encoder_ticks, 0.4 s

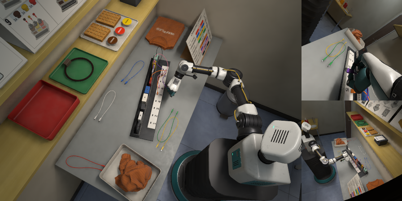R joints 4 77 87 123 -74 -87, 407 -466 134, 22 13 -97, 25 95 19, 5, tips 18 33 107, 18 59 108, 6 45 63, -10 43 56, -22 42 51. Torso joints 355. Base. Camera 495 220 1352, 4 -45 -89, -99 -12 2
2093,2924,3040,3445,1208,1057,5,18,33,107,18,59,108,6,45,63,-10,43,56,-22,42,51,355,0,0,2048

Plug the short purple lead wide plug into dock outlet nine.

2044,2952,3091,3509,1400,755,0,18,42,103,20,49,103,6,45,63,-10,43,56,-22,42,51,355,0,0,2048
